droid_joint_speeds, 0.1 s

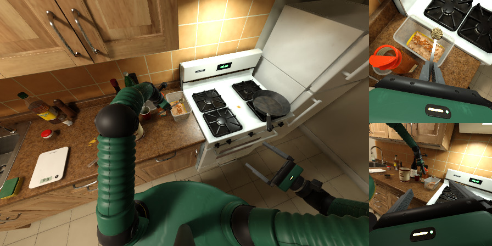R joints 96 29 17 135 53 89 -5, 303 -315 1179, 72 69 -7, 66 -64 40, 110. L joints -9 38 -11 85 36 40 107, 658 112 1085, 37 -28 -89, -74 -66 -10, 10. Torso joints 728. Base. Camera 106 -1 1704, 57 1 -82, 2 -100 0

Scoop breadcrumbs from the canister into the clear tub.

[-0.01, 0.00, 0.00, 0.00, 0.01, -0.01, 0.01, 0.00, -0.28, -0.20, -0.03, 0.50, -0.26, -0.98, -0.45, 1.00, 0.000, 0.000, 0.000, 0.00]
